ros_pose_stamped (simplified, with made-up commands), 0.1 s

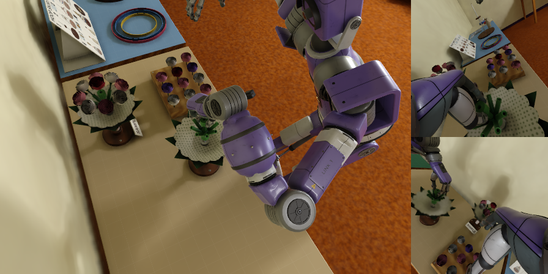R 385 -245 413, 0 0 -100, 86 51 0, 96, tips 15 -12 123, 21 106 124, 4 106 125, -13 107 122. L 450 78 259, 0 -4 -100, -54 84 -3, 16, tips 14 -28 124, 24 -59 126, 6 -58 125, -10 -43 56. Base. Camera 531 625 984, -9 -55 -83, -99 15 0
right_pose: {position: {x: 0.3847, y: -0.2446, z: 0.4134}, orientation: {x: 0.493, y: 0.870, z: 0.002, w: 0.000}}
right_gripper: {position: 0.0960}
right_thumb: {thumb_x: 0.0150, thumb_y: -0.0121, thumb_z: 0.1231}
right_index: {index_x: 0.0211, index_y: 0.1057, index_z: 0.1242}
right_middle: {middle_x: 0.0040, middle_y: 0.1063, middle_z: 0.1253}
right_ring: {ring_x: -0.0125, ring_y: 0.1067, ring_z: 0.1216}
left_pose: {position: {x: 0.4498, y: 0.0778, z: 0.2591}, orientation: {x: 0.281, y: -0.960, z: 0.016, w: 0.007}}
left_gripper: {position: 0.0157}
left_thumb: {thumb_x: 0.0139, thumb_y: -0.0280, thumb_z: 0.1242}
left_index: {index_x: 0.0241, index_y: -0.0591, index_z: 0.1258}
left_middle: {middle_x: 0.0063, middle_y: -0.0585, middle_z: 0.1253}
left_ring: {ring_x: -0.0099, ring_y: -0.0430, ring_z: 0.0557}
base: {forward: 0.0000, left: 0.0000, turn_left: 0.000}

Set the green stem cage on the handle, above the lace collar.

right_pose: {position: {x: 0.3845, y: -0.2443, z: 0.4136}, orientation: {x: 0.493, y: 0.870, z: 0.002, w: 0.000}}
right_thumb: {thumb_x: 0.0149, thumb_y: -0.0120, thumb_z: 0.1231}
left_pose: {position: {x: 0.4501, y: 0.0787, z: 0.2581}, orientation: {x: 0.281, y: -0.960, z: 0.018, w: 0.003}}
left_gripper: {position: 0.0008}
left_thumb: {thumb_x: 0.0179, thumb_y: -0.0618, thumb_z: 0.1103}
left_index: {index_x: 0.0200, index_y: -0.0390, index_z: 0.1169}
left_middle: {middle_x: 0.0053, middle_y: -0.0425, middle_z: 0.1161}
left_ring: {ring_x: -0.0099, ring_y: -0.0425, ring_z: 0.0560}
base: {forward: -0.0001, left: -0.0002, turn_left: 0.000}
